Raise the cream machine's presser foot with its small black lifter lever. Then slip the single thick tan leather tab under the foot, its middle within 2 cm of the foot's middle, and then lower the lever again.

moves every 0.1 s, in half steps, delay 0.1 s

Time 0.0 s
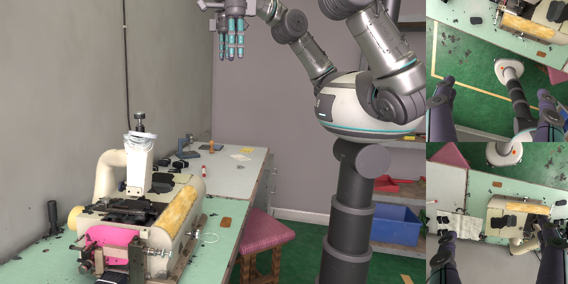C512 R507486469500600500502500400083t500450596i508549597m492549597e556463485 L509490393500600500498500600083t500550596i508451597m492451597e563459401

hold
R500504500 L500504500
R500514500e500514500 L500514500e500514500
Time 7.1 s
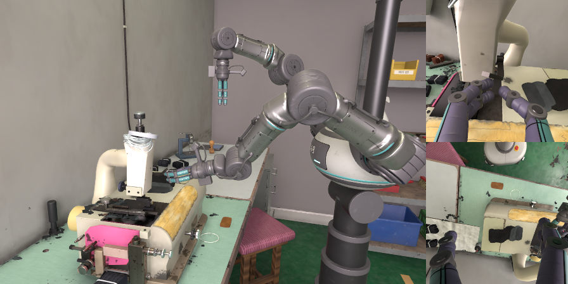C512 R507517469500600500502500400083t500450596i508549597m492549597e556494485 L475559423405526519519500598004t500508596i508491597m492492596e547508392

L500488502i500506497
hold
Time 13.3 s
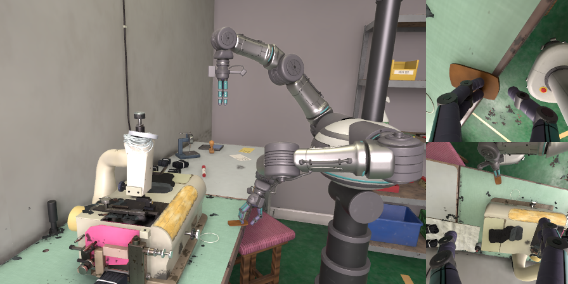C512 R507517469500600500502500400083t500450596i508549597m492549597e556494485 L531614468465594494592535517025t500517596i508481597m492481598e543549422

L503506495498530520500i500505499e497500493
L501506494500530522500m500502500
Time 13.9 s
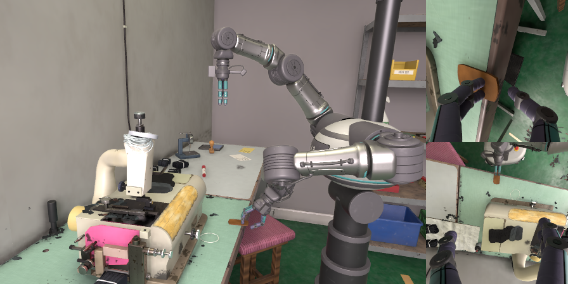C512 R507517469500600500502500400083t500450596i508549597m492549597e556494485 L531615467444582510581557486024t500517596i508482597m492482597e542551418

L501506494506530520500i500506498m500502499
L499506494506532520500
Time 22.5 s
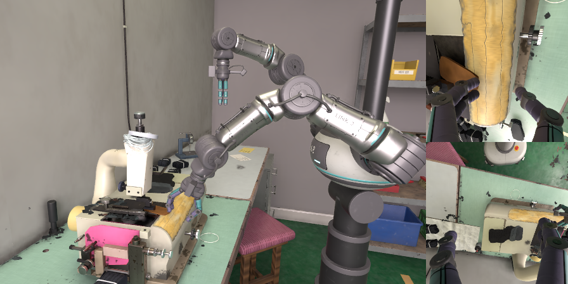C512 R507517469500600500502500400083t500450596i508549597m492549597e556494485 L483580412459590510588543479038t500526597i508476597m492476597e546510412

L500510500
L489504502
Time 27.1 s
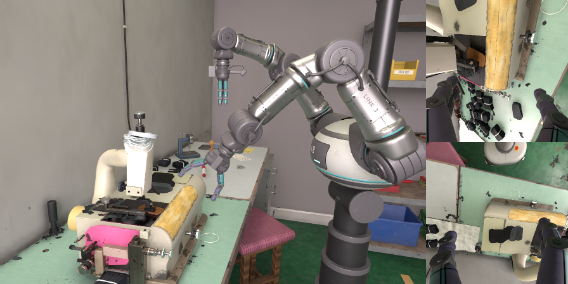C512 R507517469500600500502500400083t500450596i508549597m492549597e557494485 L494560408444582512580558484083t500548596i508452597m492452597e561491402

L525484478
L513492488
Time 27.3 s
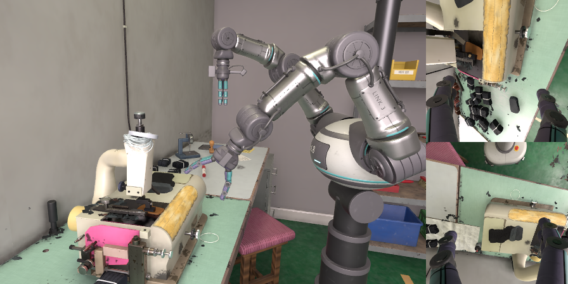C512 R507517469500600500502500400083t500450596i508549597m492549597e557494485 L498558405444582512580558484083t500550596i508450597m492451597e565488399

hold
hold
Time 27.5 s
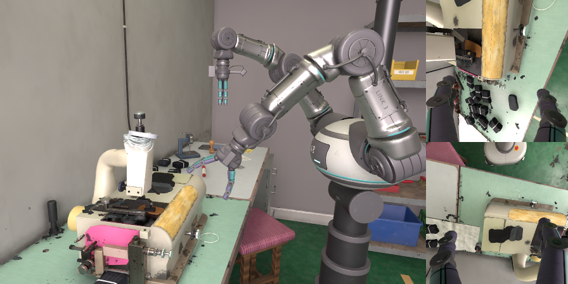C512 R507517469500600500502500400083t500450596i508549597m492549597e557494485 L499557404444582512580558484083t500550596i508450597m492451597e567487398

hold
hold
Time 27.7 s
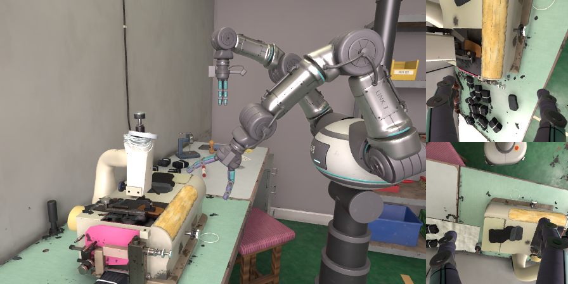C512 R507517469500600500502500400083t500450596i508549597m492549597e557494485 L499557404444582512580557484083t500550596i508450597m492451597e567487398

hold
hold
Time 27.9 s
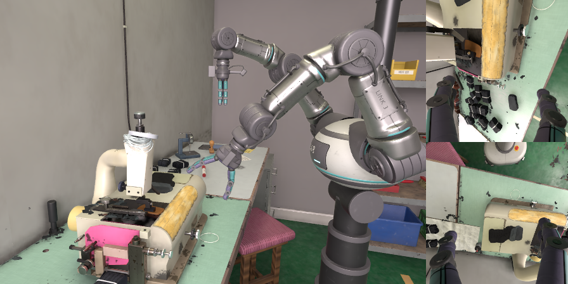C512 R507517469500600500502500400083t500450596i508549597m492549597e557494485 L499557404444582512580557484083t500550596i508450597m492451597e567487398

hold
hold
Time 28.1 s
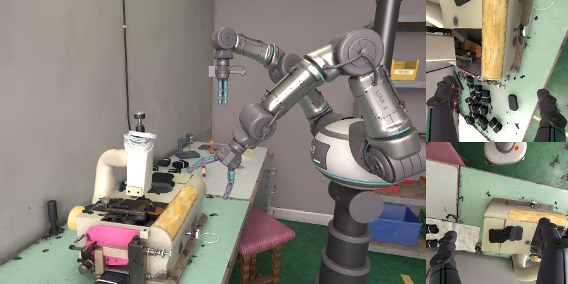C512 R507517469500600500502500400083t500450596i508549597m492549597e557494485 L499557404444582512580557484083t500550596i508450597m492451597e567487398

done
